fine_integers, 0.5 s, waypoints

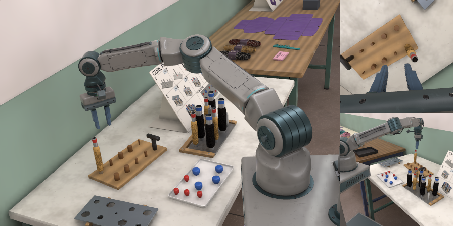R 643 -286 208, -1 0 -100, 84 55 0, 32. Base. Camera 194 993 906, 14 -88 -46, -99 -11 -10
64325,-28606,20805,-14858,-27577,-10,3189,0,0,0

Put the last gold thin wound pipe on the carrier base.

67630,-25877,20218,-14914,-27657,-6,3189,1,-3,-2
